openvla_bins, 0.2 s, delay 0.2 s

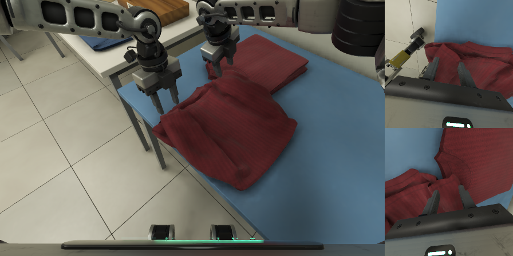R 106 -202 577, 28 36 89, 67 -74 9, 46. L -71 -68 504, 14 67 73, 72 -57 39, 46. Base. Head 0 56. Camera 1262, 0 -56 -83

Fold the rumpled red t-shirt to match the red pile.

130 134 139 128 128 128 107 129 136 136 128 128 128 107 128 128 128 128 128
